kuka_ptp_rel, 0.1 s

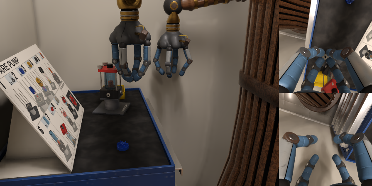R joints -3 -42 13 121 9 -79 18, 203 -331 104, 0 0 -100, 89 -45 0, 66, tips 0 -43 179, 42 0 179, 0 42 179, -42 0 179. L joints 28 44 -113 102 40 -83 -33, 412 -54 164, 0 0 -100, 49 87 0, 13, tips 0 16 179, 16 0 178, 0 -17 179, -16 0 179. Torso joints 844. Base. Camera 490 804 382, -11 -94 -31, -99 13 -2

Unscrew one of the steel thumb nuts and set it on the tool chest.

R: GRIP(65.9)
L: PTP_REL {A1 -0.40, A2 -1.39, A3 -0.82, A4 -3.85, A5 -0.99, A6 2.99, A7 -1.09}
L: GRIP(0.0)
